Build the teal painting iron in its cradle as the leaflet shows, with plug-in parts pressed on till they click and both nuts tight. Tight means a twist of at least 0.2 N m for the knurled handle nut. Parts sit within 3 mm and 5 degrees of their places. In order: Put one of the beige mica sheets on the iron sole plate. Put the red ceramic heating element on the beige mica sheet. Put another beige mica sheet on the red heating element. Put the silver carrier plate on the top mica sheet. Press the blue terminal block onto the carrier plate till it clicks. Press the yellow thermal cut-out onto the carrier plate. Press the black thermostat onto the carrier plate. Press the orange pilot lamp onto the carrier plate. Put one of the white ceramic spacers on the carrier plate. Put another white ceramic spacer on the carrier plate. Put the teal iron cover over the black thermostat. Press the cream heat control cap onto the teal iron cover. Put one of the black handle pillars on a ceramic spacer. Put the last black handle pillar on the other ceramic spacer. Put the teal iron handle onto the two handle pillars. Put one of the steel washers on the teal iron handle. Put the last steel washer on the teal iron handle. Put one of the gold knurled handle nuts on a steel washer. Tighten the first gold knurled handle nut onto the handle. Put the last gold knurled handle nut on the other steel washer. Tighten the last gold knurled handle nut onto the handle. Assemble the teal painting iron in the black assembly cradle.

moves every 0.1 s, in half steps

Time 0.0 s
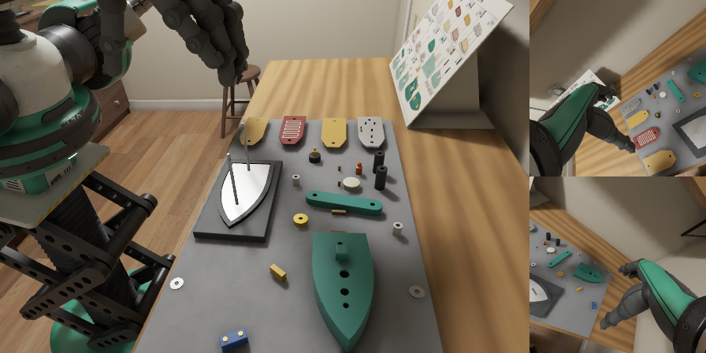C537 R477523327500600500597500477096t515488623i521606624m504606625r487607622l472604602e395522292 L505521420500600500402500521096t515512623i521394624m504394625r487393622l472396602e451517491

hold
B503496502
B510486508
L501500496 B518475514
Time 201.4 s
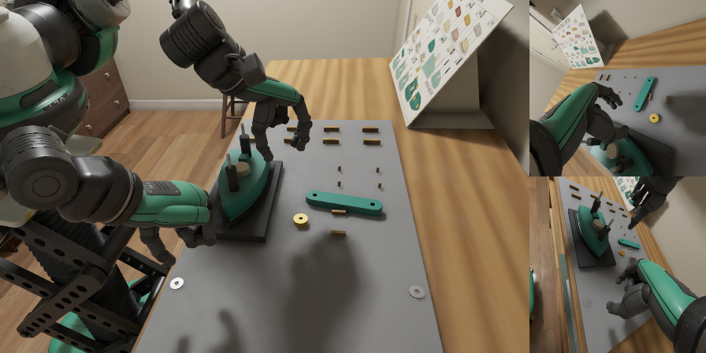C537 R465586332499600501579501561025t515519625i515575626m506543574r490540566l479539559e376536270 L501574372503600496420500440042t515482624i524425626m507425625r490460566l478461559e455505439

L542536504497460497500e505532462
L542538502497462497500
L540540503497462497500e510552465
L538540503497462497500e513568468
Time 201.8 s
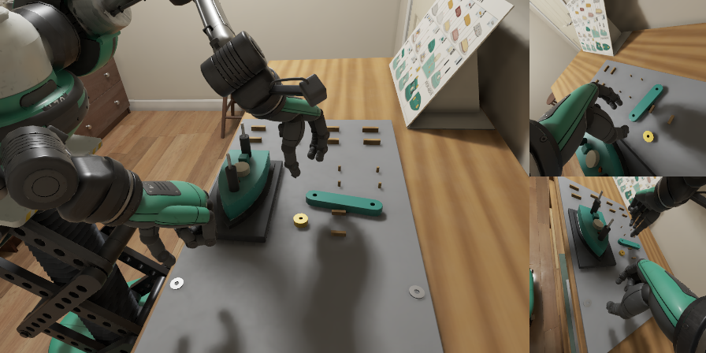C537 R465586332499600501579500561025t515519625i515575626m506543574r490540566l479539559e376536270 L510582373506600496440501420042t515482624i524425626m507425625r490460566l478461559e457514431

L536542504497462497500e510574467
L534542504497464497500e504570464
L525540502499470496500e498562466
L516534500499474496500e494552468
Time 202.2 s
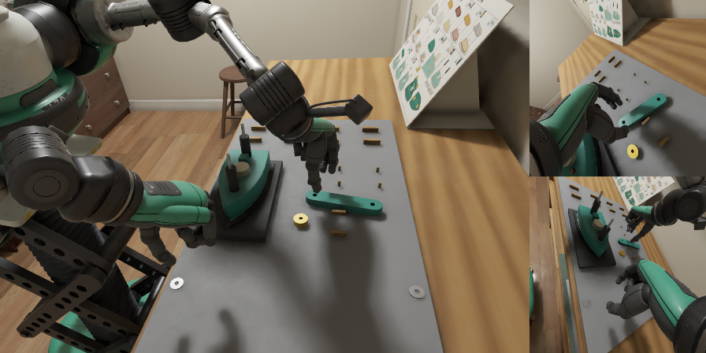C537 R465586332499600501579501561025t515519625i515575626m506543574r490540566l479539559e376535270 L516591374509600497461500408042t515482624i524425626m507425625r490460566l478461559e458528424

L508530500500484498500e495540481
L504522501500492498500e498526490
L502512501
L500504500
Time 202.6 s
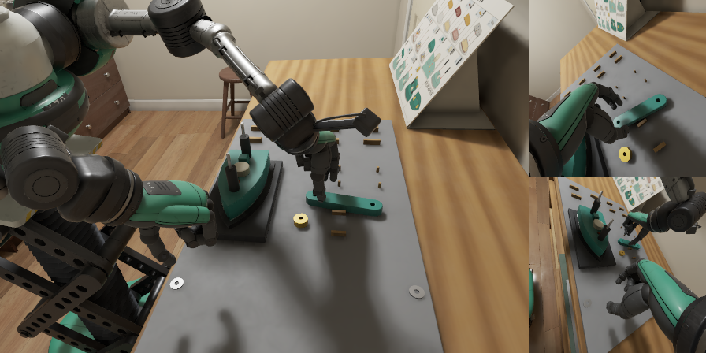C537 R465586332499600501579500561025t515519625i515575626m506543574r490540566l479539559e376536270 L517595374510599497466500406042t515482624i524425626m507425625r490460566l478461559e457534421

hold
hold
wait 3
L500508500
L500518498
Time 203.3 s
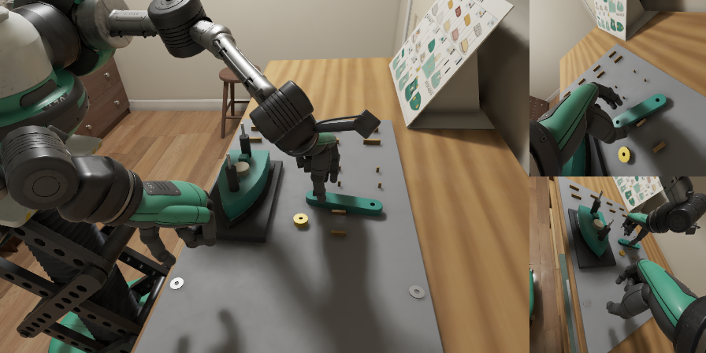C537 R465586332499600501579500561025t515519625i515575626m506543574r490540566l479539559e376536270 L517596374510599497466500406042t515482624i524425626m507425625r490460566l478461559e457534421

L500524498e499524496
L500522498e500526498
L500520500e500522498
L500514500e500514498
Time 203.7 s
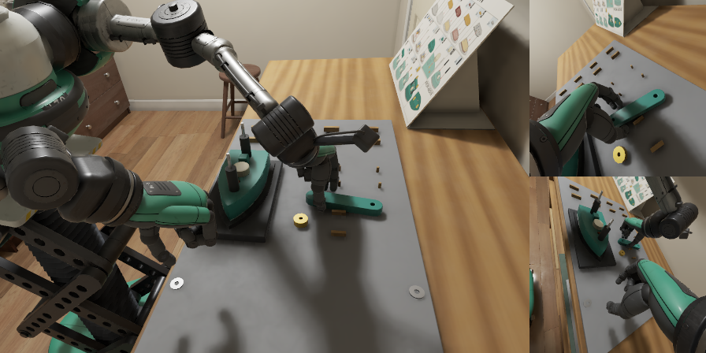C537 R465586332499600501579501561025t515519625i515575626m506543574r490540566l479539559e376535270 L517601373510599497466501406042t515482624i524425626m507425625r490460566l478461559e457539420

L500506500
hold
hold
L500500500t500498501i500504500m500503500
Lt500496501i500507500m500505500
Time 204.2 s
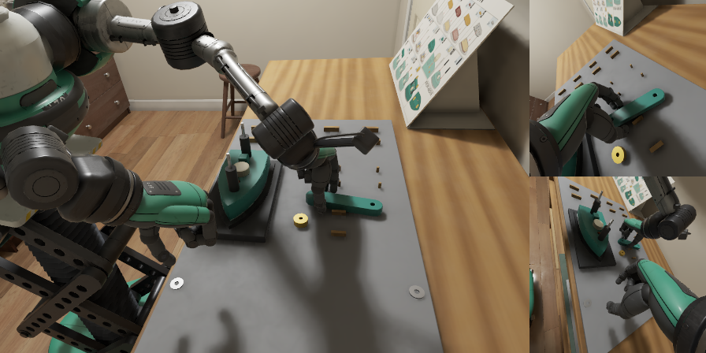C537 R465586332499600501579500561025t515519625i515575626m506543574r490540566l479539559e376536270 L517601373510599497466500406040t515481624i524427626m507426625r490460566l478461559e457540420

Lt500495500m500505500
Lt500494500i500507500m500505500
Lt500494500i500507500m500505500
Li500507500m500505500
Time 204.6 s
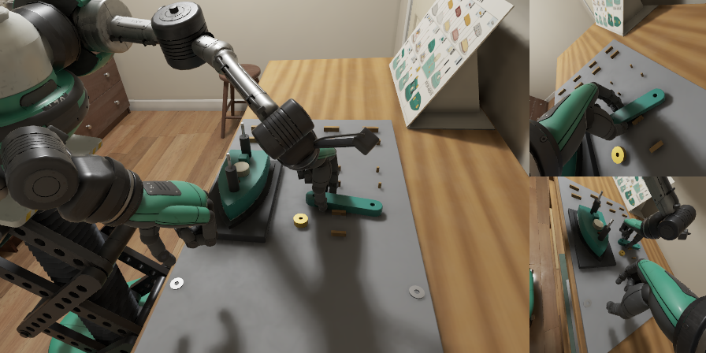C537 R465586332499600501579500561025t515519625i515575626m506543574r490540566l479539559e376536270 L517601373510599497466500406026t515475625i524434626m507433625r490460566l478461559e457540420

Lt500498500i500502499m500505500
Lt500500499m500505500
Lt500497499i500505499m500501500
Lt501487497i499509498m499504498r500500499l501500499
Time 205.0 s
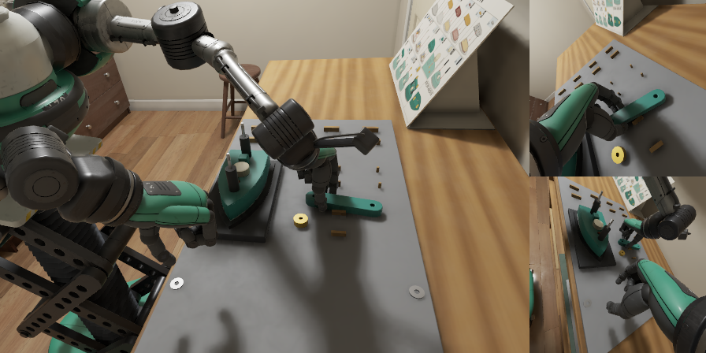C537 R465586332499600501579501561025t515519625i515575626m506543574r490540566l479539559e376536270 L517601373510599497466500406025t515476625i524436626m507436626r490460566l478461559e457540420

Lt502476494i498513497m499508496r500500497l501500497
Lt503470490i497515495m499511495
L498496500r500500497
L498482500t503472491i498516495r500500497l500500498
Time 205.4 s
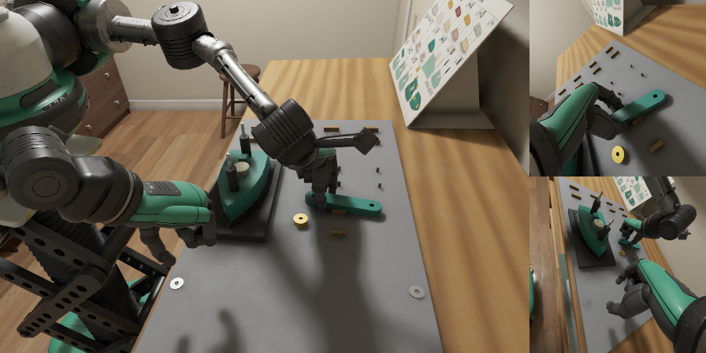C537 R465586332499600501579501561025t515519625i515575626m506543574r490540566l479539559e376536270 L517601373510599497466500406022t515473624i523436626m506436625r490460562l479461556e457540420

L499466502500504500500t503473491m500511495l501500498
L493458506500516500500r500500497l501499498
L484456510500528500500r500499497l500499498
L475456514498536500500
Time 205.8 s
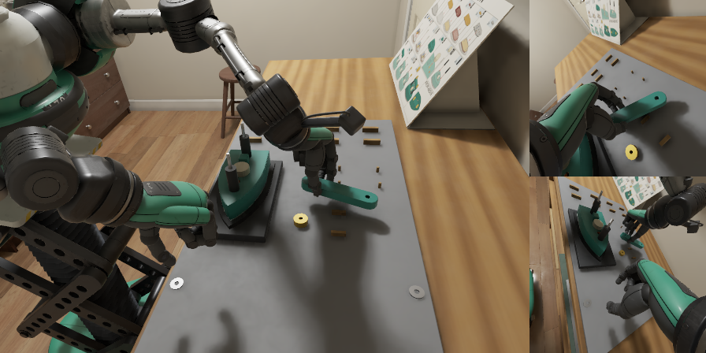C537 R465586331499600501579500561025t515519625i515575626m506543574r490540566l479539559e376536270 L515592374510599496453501412022t514474625i525437626m507436625r490460559l479460554e460535427

L471456515500538500500r500499498l500500498
L467458516500540502500
L465460517500540502500r500499498l500499498
L465462517500540500500
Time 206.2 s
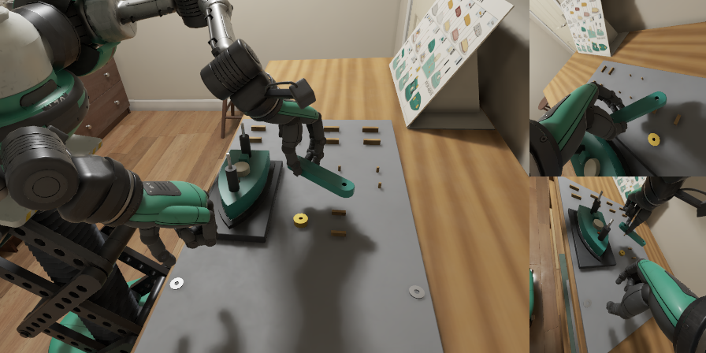C537 R465586332499600501579500561025t515519625i515575626m506543574r490540566l479539559e376536270 L508584378508599493430501429022t514474625i525437626m507436625r490459557l479459552e463527442

L465464517500538500500
L463464519500538502500t504473491r499499499
L463464519500540502500
L463464519500540500500
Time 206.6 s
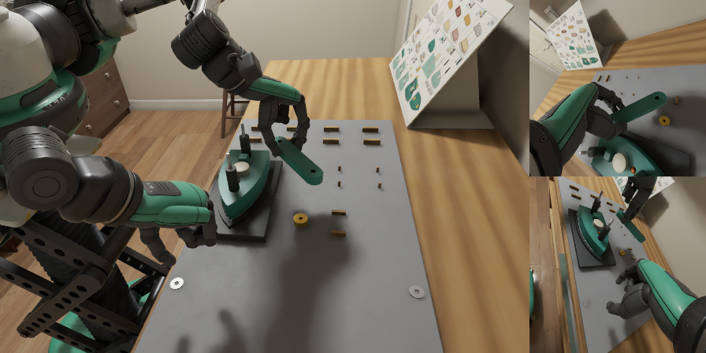C537 R465586332499600501579500561025t515519625i515575626m506543574r490540566l479539559e376536270 L500577381506599491413501451022t514474625i525437626m507436625r490458556l478459551e463523456

L462466520500540500500
L462466520500540502500
L462468520500538502500
L461468518500538500500
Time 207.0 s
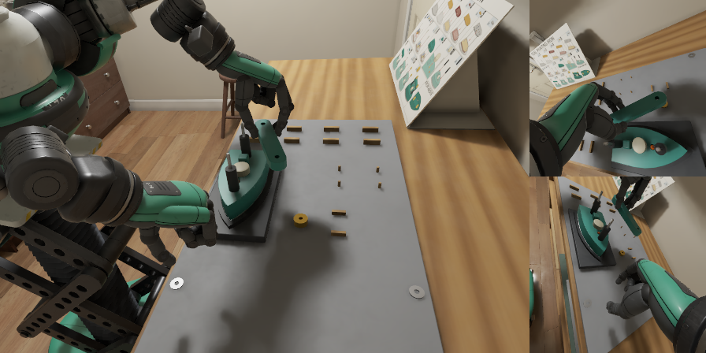C537 R465586332499600501579500561025t515519625i515575626m506543574r490540566l479539559e376536270 L492570385503599490403501478022t514474625i525437626m507436625r490458556l478458551e460520468

L460468520500540500500
L460472520500540502500
L460474520500538502500
L463484517498534500500t505472490r500499500
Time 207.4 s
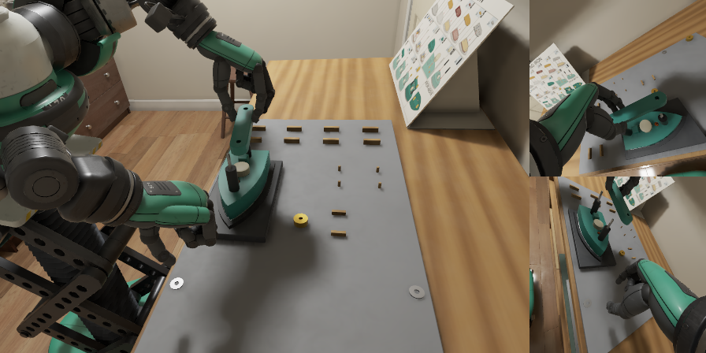C537 R465586332499600501579500561025t515519625i515575626m506543574r490540566l479539559e376536270 L484564389500600490400501506022t514474625i525437626m507436625r490458556l478458551e456520480

L471496515498528500500
L482510511500518502500
L493516504
L498514500500502500500
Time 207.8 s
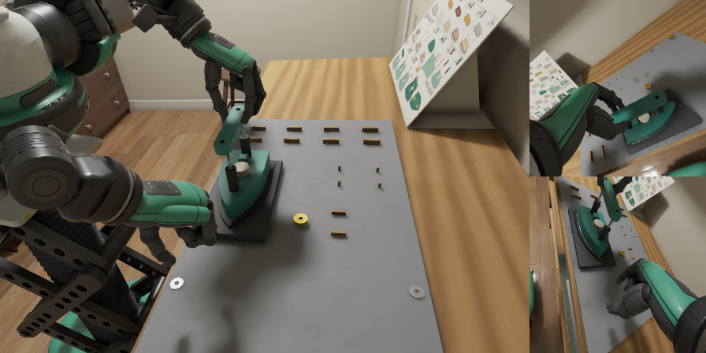C537 R465586332499600501579500561025t515519625i515575626m506543574r490540566l479539559e376536270 L480567391499599490401500517022t515473624i525437626m507436625r490457556l478458551e454522486

hold
hold
hold
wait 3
L502502501494498499500
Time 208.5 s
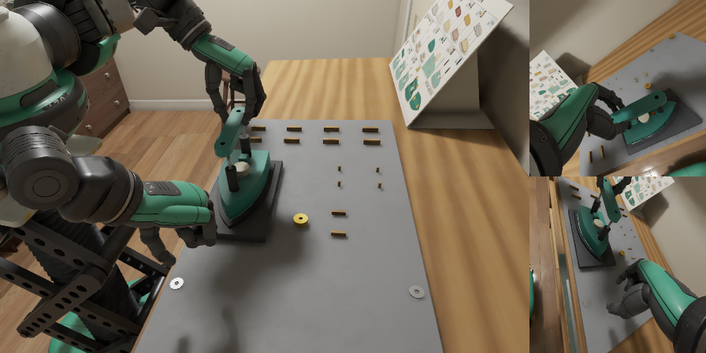C537 R465586332499600501579500561025t515519625i515575626m506543574r490540566l479539559e376536270 L480567391499599490401501517022t515473624i525437626m507436625r490457556l478458551e454522486

L503506503489496498500
L503504503491496498500
L500500502496498499500
hold
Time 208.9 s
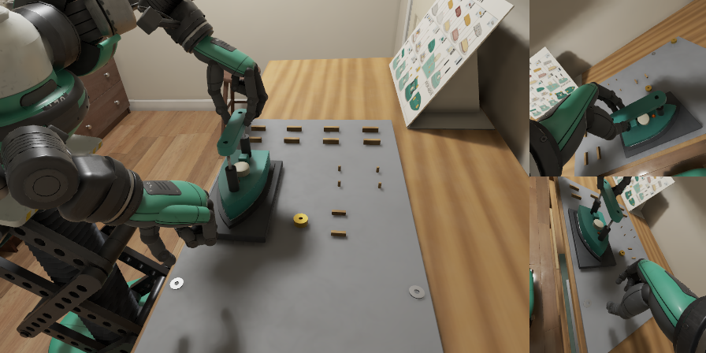C537 R465586332499600501579501561025t515519625i515575626m506543574r490540566l479539559e376536270 L481568391500599484401503515022t515473624i525437626m507436625r490457556l478458551e453524488

hold
L500500500i496517494
L500500500
hold
hold
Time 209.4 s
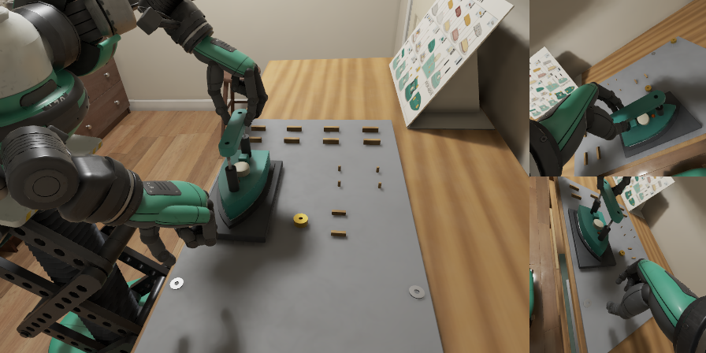C537 R465586332499600501579501561025t515519625i515575626m506543574r490540566l479539559e376536270 L481568391500599484401503515022t515473624i523436626m506436625r490457556l478458551e453524488

L500502500
L500506500
L500508500
L500506500
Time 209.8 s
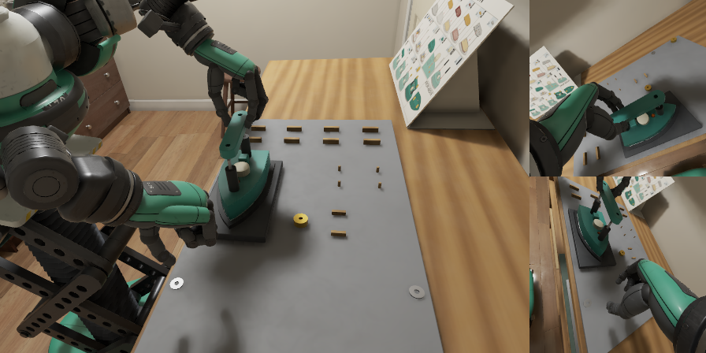C537 R465586332499600501579501561025t515519625i515575626m506543574r490540566l479539559e376536270 L481569391500599485401502515022t515473624i523436626m506436625r490457556l478458551e453524488

L500506500
L500506500
hold
hold
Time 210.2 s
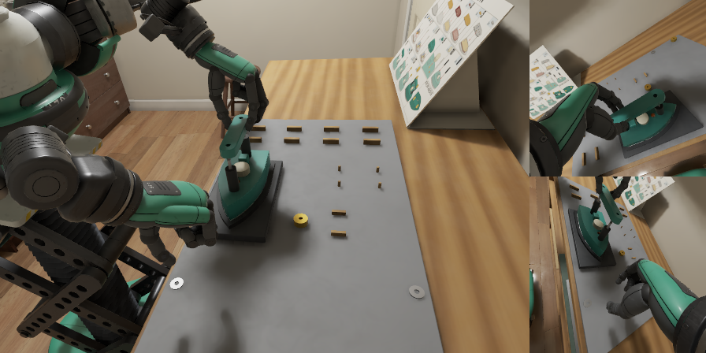C537 R465586332499600501579501561025t515519625i515575626m506543574r490540566l479539559e376536270 L481570391500599484401503515022t515473624i523436626m506436625r490457556l478458551e453525488

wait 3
L500494500
L500490500
L500488500t503473491i498517494m499510496
L500488500
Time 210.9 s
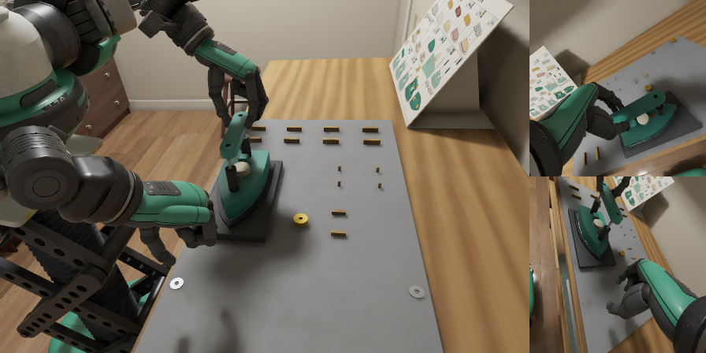C537 R465586332499600501579500561025t515519625i515575626m506543574r490540566l479539559e376536270 L481569391500599484401502515022t515473625i523436626m506436625r490457556l478458551e453524488

hold
hold
hold
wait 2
L498502500498504500500
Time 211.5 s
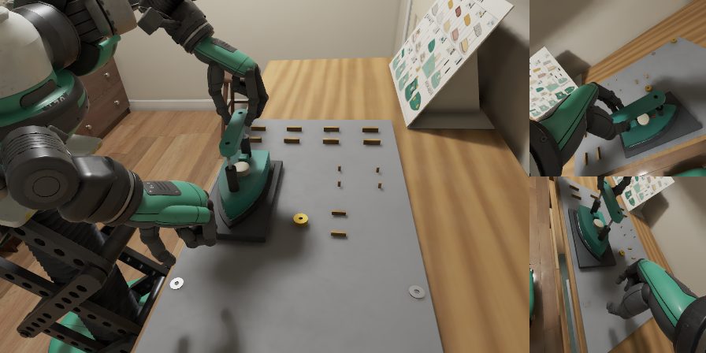C537 R465586332499600501579501561025t515519625i515575626m506543574r490540566l479539559e376536270 L481568391500599484401503515022t515473625i523436626m506436625r490457556l478458551e453524488

L499506502498506499500
L499506502498506499500
L500506500
L500506500
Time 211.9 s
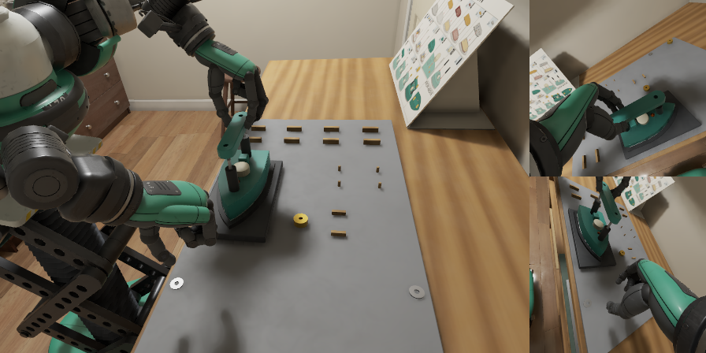C537 R465586332499600501579501561025t515519625i515575626m506543574r490540566l479539559e376536270 L481569391500599483402503518022t515473625i523436626m506436625r490457556l478458551e453525490

L500506500
L500504500
hold
hold
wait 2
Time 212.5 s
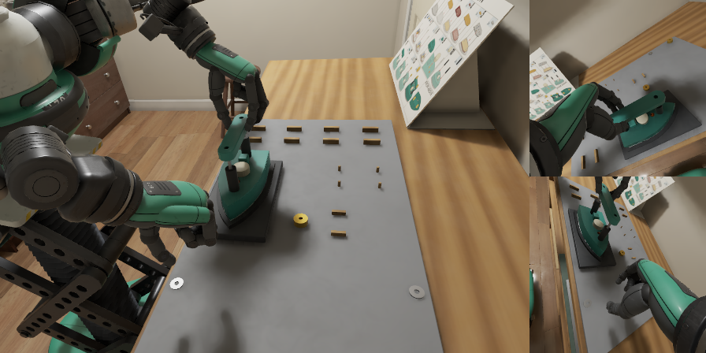C537 R465586332499600501579501561025t515519625i515575626m506543574r490540566l479539559e376536270 L481570391500599483402503518022t515473625i523436626m506436625r490457556l478458551e453526490

L498510500500498500500
L498520500
L498522500
L500518500t502473491
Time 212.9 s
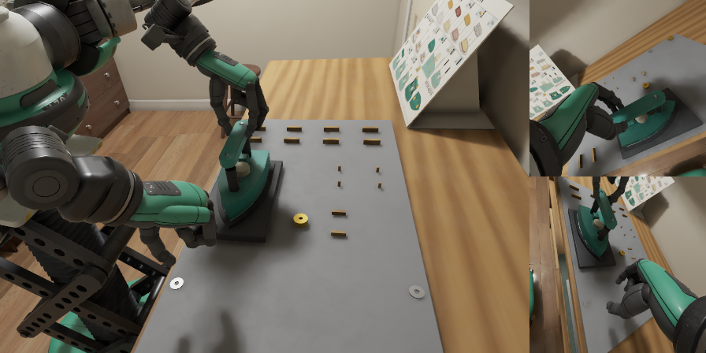C537 R465586332499600501579501561025t515519625i515575626m506543574r490540566l479539559e376536270 L481574391500599483402503517022t515473625i523436626m506436625r490457556l478458551e453527489

L500514500
L500510500
L498506500
hold
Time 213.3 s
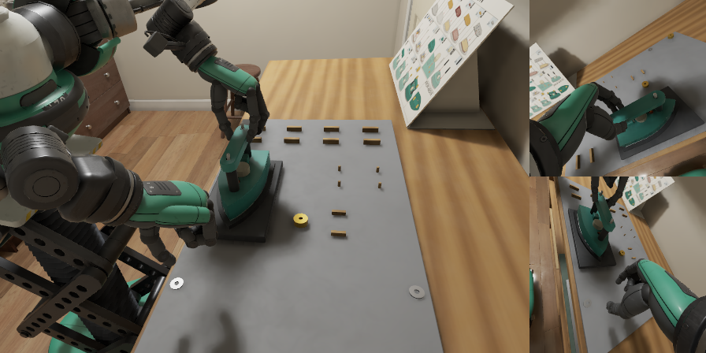C537 R465586332499600501579501561025t515519625i515575626m506543574r490540566l479539559e376536270 L481576391500599483402503517022t514473624i523436626m506436625r490457556l478458551e453529489

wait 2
Rt500499500i500502500
Rt500493501i500509501
Rt500482501i500518501
Rt500475500i500526499
Rt500476498i500521498
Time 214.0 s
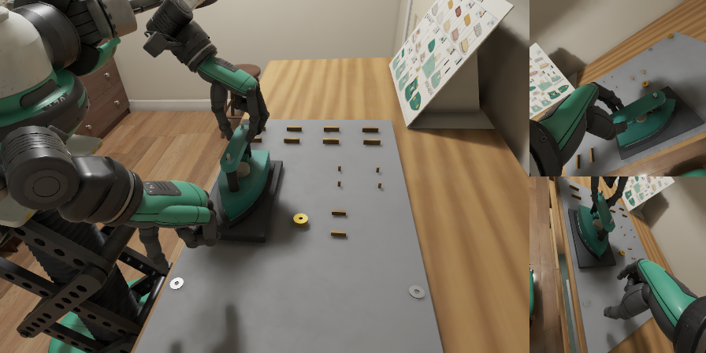C537 R465586332499600501579501561050t515503626i515593627m506544574r490540566l479539559e376536270 L481576391500599483402503517022t514473624i523436626m506436625r490457556l478458551e453529489

Ri500513497
hold
hold
hold
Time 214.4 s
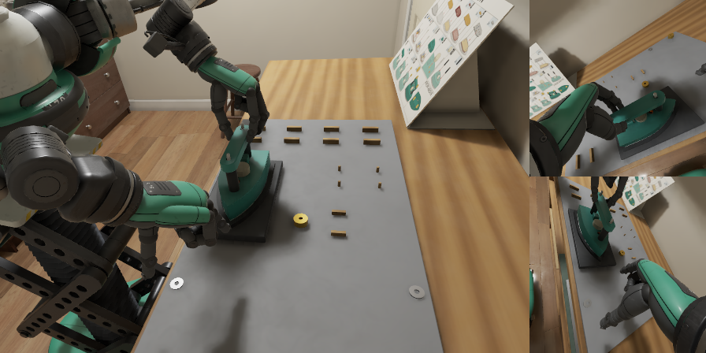C537 R465586332499600501579501561071t515489623i515606624m506544574r490540566l479539559e376536270 L481576391500599483402503517022t514473624i523436626m506436625r490457556l478458551e453529489

R498496500t500507501i500495502 Lt501486496i499509497m500505498
R498492500500498500500t500513501i500489502 Lt501500500i500501500m500501500
R494492501500496500500t500515500i500489502 L500498500t500501500i500499500m500499500
R490496500500494500500t500513494i500489499 L500494500t500501500i500498500m500498500
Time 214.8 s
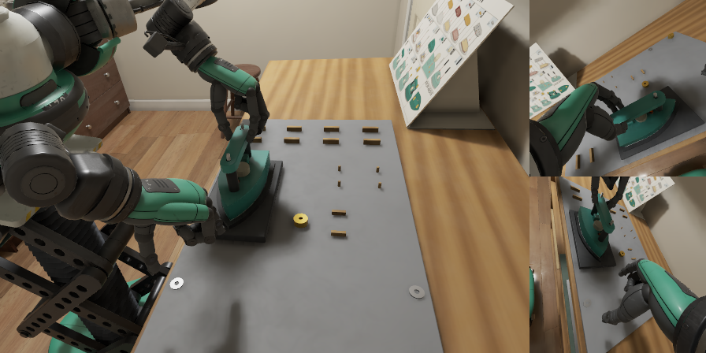C537 R464585332499600501579501562054t515500624i515596626m506544574r490540566l479539559e376535270 L481576391500599483402503517025t515476625i523435627m506435625r490457556l478458551e453529489

R486504501500492498500t500512487i500490492 L500478502500502500500t500501500i500498500m500498500e496486501
R484514502500492498500t501511484i500489488 L500464508502506500500t500502500i500497500m500497500e490478511
R484522502500492500500t501509488i501489484 L501470531504518499500t500506500i500492499m500493500r500502503l500501501
R484526502500490500500t501511494i501490489 L501486553506530501500t500504500i500493499m500494500r500503504l501502505
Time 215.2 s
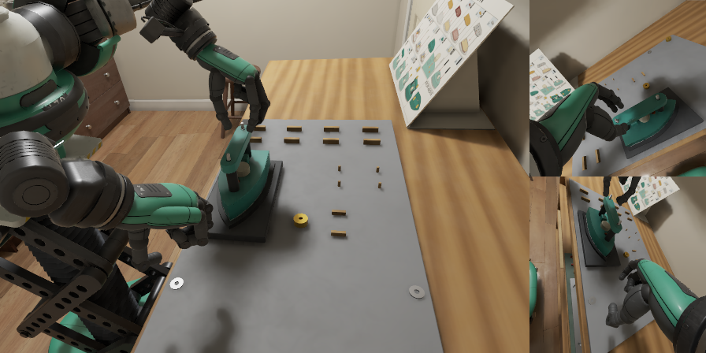C537 R461588332500600500575500566032t516515609i515581614m506544574r490540566l479539559e373536270 L481571394500599485403503523032t515478625i523431626m506431625r490457557l478459551e451526493

R486526501500490500500t501509498i502490494 L502500567508538500500t500502500i500496499r500502506l500501504
R486526503500490500500t500501499i500499498 L503508571508538498500l500501503
R488526501500490500500t500502498i500497498m500500498r500500498l500500498 L502514569508538498500t501499500l500500502
R490526500500490500500t500501500i500497500m499500500r499500500l500499500 L502516567508538498500r500500502
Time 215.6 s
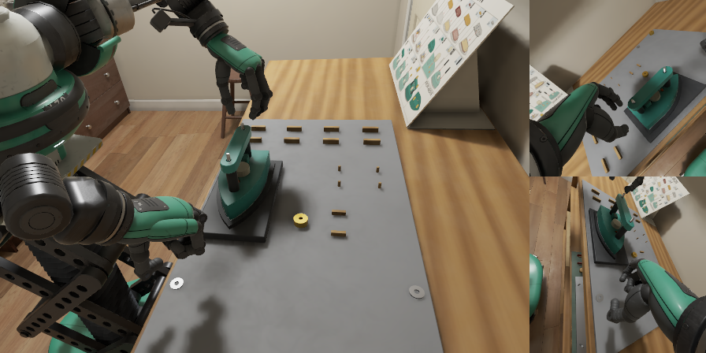C537 R458593332500600500570500572023t516521606i516574607m506544574r490540566l479539559e372537270 L481572408497600491412502548038t515480625i523427625m506427625r490460562l478460556e439530507

R492524500500492500500m500500501r500500501l500500501 L502520567507540496500r500500502l501500502
R494522499500494500500t500502501m500500501r500500501l500500501 L502524567505540497500r500500502
R496518499500494500500t500501499i500499499 L502526565505538497500r500500502l500500502
R498516500500494500500t500500499i500499500 L503528561507536496500r500500502l500500502
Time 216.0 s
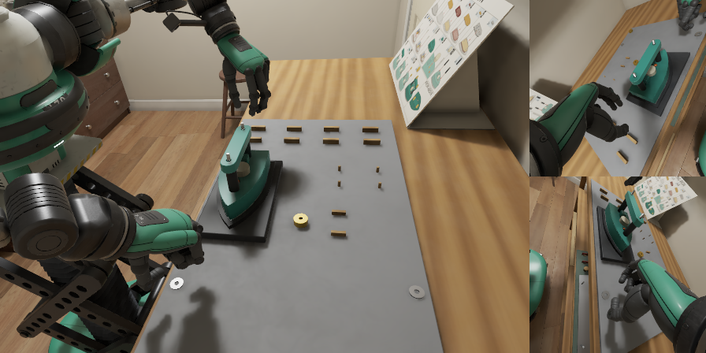C537 R457598332500600500566500575018t516524607i517570608m506544574r490540566l479539560e372538270 L482577422498600496429501571037t515479625i523427625m506427625r490460565l479460558e426534516

R498514500500494500500i500498499 L502530551507532496500
R498514500t501502499i501496499m500500497r500500498l500500498 L501530537505526497500
R500512500t500500501i500500501m500500499r500500499l501500500 L501528520501518498500
R500510500t500500501m500500501r500500501l500500501 L500524508
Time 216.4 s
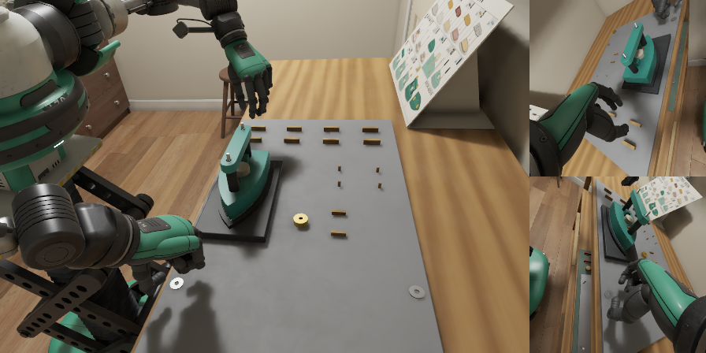C537 R457601332500600500564500577016t517525606i518567607m506544573r490540565l479539558e372538270 L482583430500600500444500583037t515479625i523427625m506427625r490460566l478461559e420536519

R500506500i499502501m500500502r500500501 L500514502502502500500
R500504500
L498500500500500500500
hold
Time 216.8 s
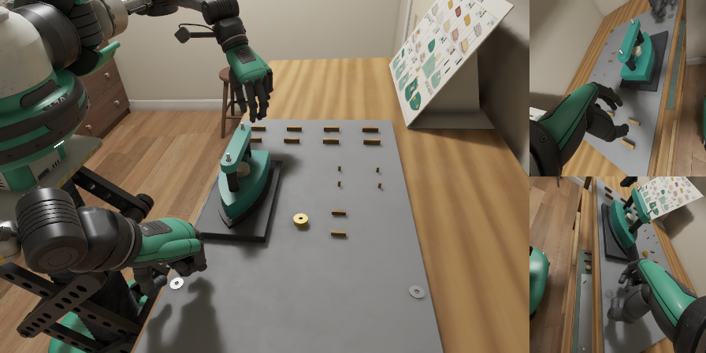C537 R457602332500600500564500577017t517524607i517569608m506544574r490540566l478539560e373539270 L482585431500600500445500583037t515479625i523427625m506427625r490460566l478461559e420537519

hold
hold
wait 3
R498510499
R495522497
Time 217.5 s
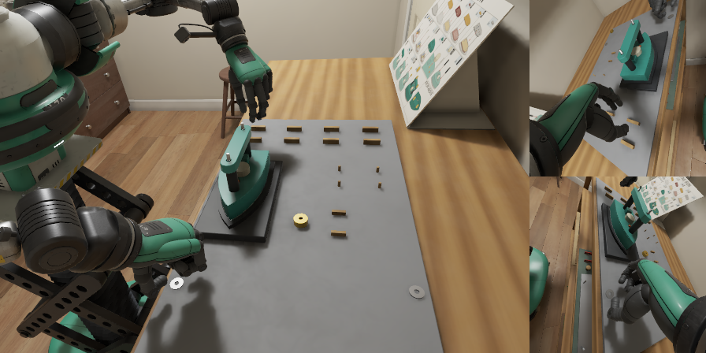C537 R457603332500600500564500577017t517524607i517569608m506544574r490540566l478539560e373539270 L482585431500600500445500583037t515479625i523427625m506427625r490460566l478461559e420537519

R496526499
R498522500
R500518500
R500514500
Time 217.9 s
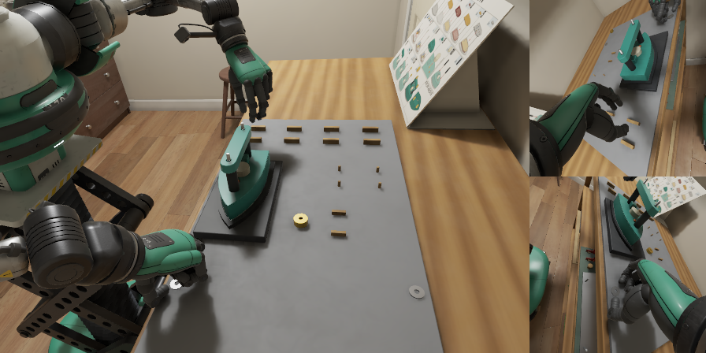C537 R456608332500600500564500577017t517524607i517569608m506544574r490540566l478539560e373539270 L482585431500600500445500583037t515479625i523427625m506427625r490460566l478461559e420537519

R500508500
hold
Ri500501501
hold
Rt500503500i500498501
Rt501505500i501496501
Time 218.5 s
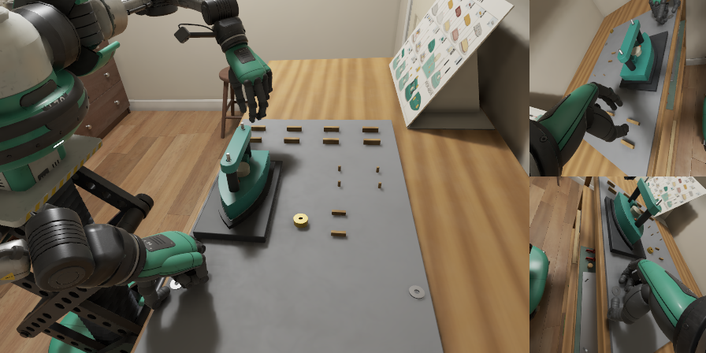C537 R456608332500600500564500577016t517525606i517569607m506544574r490540566l478539560e373540270 L482585431500600500445500583037t515479625i523427625m506427625r490460566l478461559e420537519

hold
Ri501495500
Rt500502500i500495500
Ri500495500 L500498498
